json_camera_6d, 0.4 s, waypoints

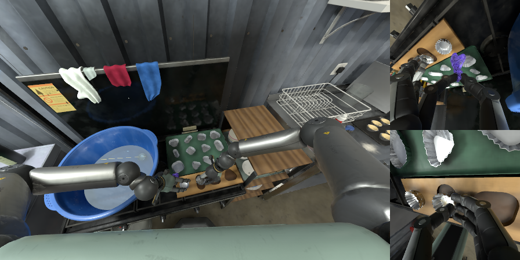R 60 295 776, -40 66 64, 89 11 44, 0, tips 0 -10 144, 23 2 145, 0 8 147, -23 1 145. L -111 242 658, 22 21 95, -89 -36 28, 0, tips 0 17 145, 23 -78 145, 0 0 146, -23 -78 145. Base. Head -2 50. Camera 1521, 0 -64 -77
{"right": {"position": [0.060, 0.295, 0.776], "rotation": [-0.214, -0.747, 0.629, 0.893, 0.111, 0.436], "gripper": 0.000, "thumb": [0.000, -0.010, 0.144], "index": [0.023, 0.002, 0.145], "middle": [0.000, 0.008, 0.147], "ring": [-0.023, 0.001, 0.145]}, "left": {"position": [-0.111, 0.242, 0.658], "rotation": [-0.401, 0.910, -0.105, -0.889, -0.359, 0.285], "gripper": 0.000, "thumb": [0.000, 0.017, 0.145], "index": [0.023, -0.078, 0.145], "middle": [0.000, 0.000, 0.146], "ring": [-0.023, -0.078, 0.145]}, "base": [0.000, 0.000, 0.000], "head": [-0.033, 0.874]}

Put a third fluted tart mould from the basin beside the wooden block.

{"right": {"position": [0.060, 0.295, 0.776], "rotation": [-0.214, -0.747, 0.629, 0.893, 0.111, 0.436], "gripper": 0.024, "thumb": [0.000, -0.023, 0.144], "index": [0.023, 0.016, 0.146], "middle": [0.000, 0.021, 0.147], "ring": [-0.023, 0.015, 0.146]}, "left": {"position": [-0.111, 0.242, 0.659], "rotation": [-0.402, 0.910, -0.104, -0.889, -0.360, 0.285], "gripper": 0.000, "thumb": [0.000, 0.002, 0.139], "index": [0.023, -0.078, 0.145], "middle": [0.000, 0.020, 0.135], "ring": [-0.023, -0.077, 0.145]}, "base": [0.000, 0.000, 0.000], "head": [-0.033, 0.874]}
